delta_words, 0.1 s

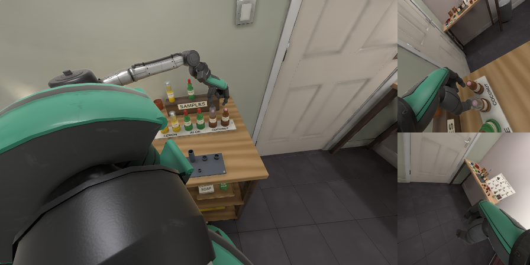R 490 198 -204, 0 100 0, 73 0 69, 10, tips 15 29 125, 15 65 125, 6 43 74, -10 40 66, -21 39 59. L 55 341 508, -2 100 0, -98 -2 -20, 22, tips 15 -21 124, 15 -73 126, 7 -44 74, -10 -40 66, -21 -39 59. Base. Head 57 42. Camera 469, -7 71 70, 100 10 0

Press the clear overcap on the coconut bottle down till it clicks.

R up 1 away 2 tipaway 0 close 1t500500500i500499500m500500500r499500500l500500500 L left 1 up 5 tipright 1 close 1t503499502i500500500m500500500r500500500l500500499 B500500500
